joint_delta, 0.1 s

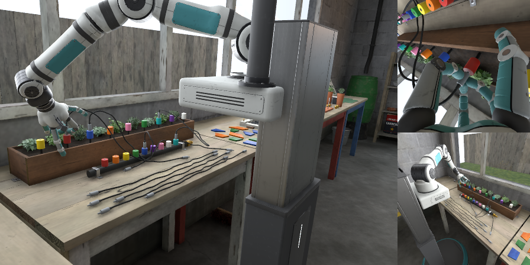R joints -41 68 64 -44 67 42, 641 289 156, 30 -59 -75, 91 42 3, 9, tips 0 -13 132, 89 -29 145, 4 12 133, -7 10 132, -89 -29 145. Torso joints 872. Base. Camera -383 826 455, 59 -77 -25, -78 -62 5

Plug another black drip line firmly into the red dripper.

R519479513560466496491t500505497i511496494m500495496r503497497l490497495 B500500500
